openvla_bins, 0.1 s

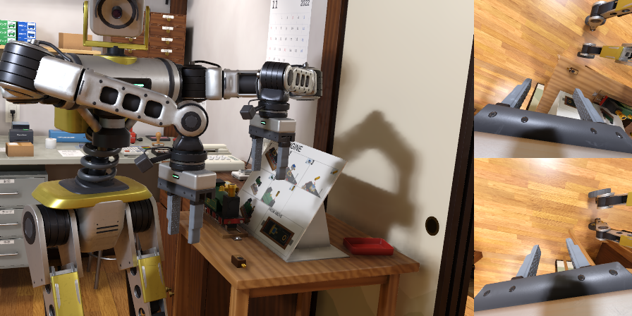R -98 135 1096, -7 98 19, -68 -18 71, 50. L 70 26 1340, -8 98 19, -55 -20 81, 82. Base. Camera 537, 7 -98 -19

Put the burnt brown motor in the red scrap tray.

128 128 128 128 128 128 117 128 128 128 129 126 128 190 129 128 127
